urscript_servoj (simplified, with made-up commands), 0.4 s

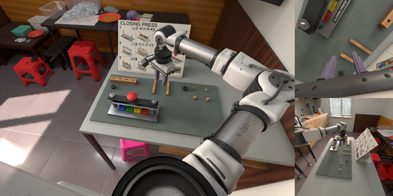R joints 39 98 -90 101 -82 89 -82, 738 103 932, 0 0 -100, 59 81 0, 42. Torso joints 628. Base. Camera 243 22 1414, 60 18 -78, 29 -96 0
servoj([0.6861, 1.7117, -1.5673, 1.7684, -1.4286, 1.5487, -1.4301])
rq_move(157)
set_torso([0.628])
set_base([0.000, 0.000, 0.0000])

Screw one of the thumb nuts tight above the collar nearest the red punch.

servoj([0.7459, 1.6739, -1.5900, 1.6059, -1.4704, 1.5548, -1.9583])
set_base([0.000, 0.000, -0.0002])
